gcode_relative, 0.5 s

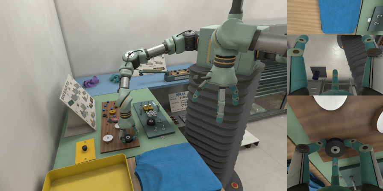R 521 -295 27, 0 1 -100, -99 -17 0, 51, tips 0 -35 147, 29 17 147, -28 16 147. L 436 122 360, 0 0 -100, 0 -100 0, 142, tips 0 82 147, 71 -41 147, -71 -41 147. Base. Camera 971 299 674, -63 -63 -46, -69 72 -4

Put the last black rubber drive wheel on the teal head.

T1 G91 G1 X-13.6 Y1.9 Z16.2 A0.0 B0.1 C0.5 S33.1
T1 M100 (thumb) 0.0 14.0 -4.0
T1 M100 (index) -15.4 -8.7 -5.8
T1 M100 (middle) 12.0 -7.2 -5.8
